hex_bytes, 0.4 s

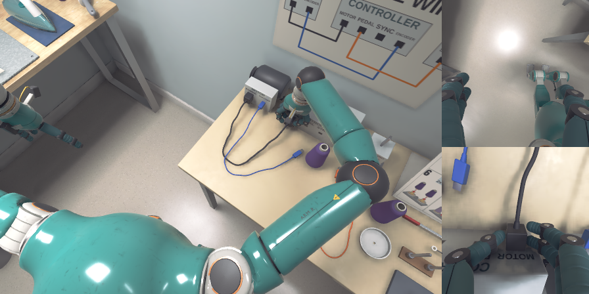R 207 751 455, -2 100 8, -87 -5 49, 29, tips 0 -23 145, 12 24 147, -12 22 147. L -494 560 302, 0 100 0, 97 0 -24, 126, tips 0 75 145, 12 -74 147, -12 -74 147. Base. Camera 807, -5 90 43, 100 6 0

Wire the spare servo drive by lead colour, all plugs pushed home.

8008007F9800800800B788007E980D800800800800812800800800800800800800000800800800800800800800800800800800800
